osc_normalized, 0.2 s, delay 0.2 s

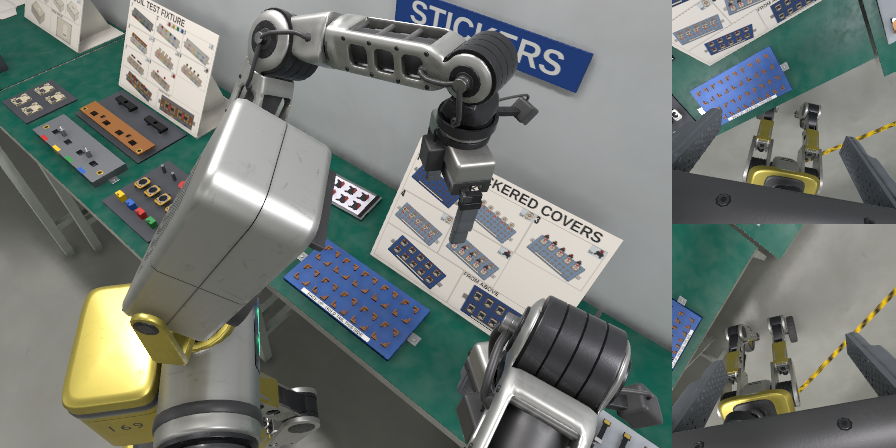R 347 -206 398, 0 0 -100, 0 -100 0, 110. L 391 103 418, 0 0 -100, 0 -100 0, 110. Base. Camera 179 -320 899, 9 64 -76, 99 -14 0

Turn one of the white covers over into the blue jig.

[0.000, 0.000, 0.000, 0.000, 0.000, 0.000, -1.00, 0.000, 0.000, 0.000, 0.000, 0.000, 0.000, -1.00, 0.034, 0.004, 0.198]
